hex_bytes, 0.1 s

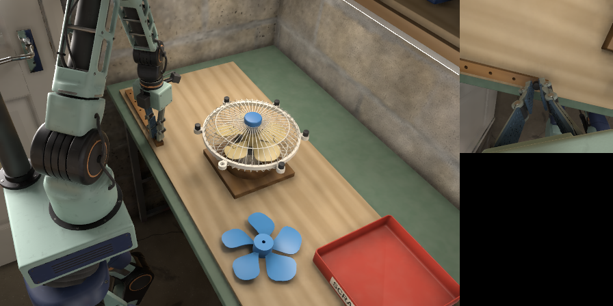R -180 865 953, 0 100 0, 85 0 -53, 14. Base. Camera 913, 4 70 71, 100 -5 0

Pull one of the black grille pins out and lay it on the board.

8008007EC800800800FFF800800800
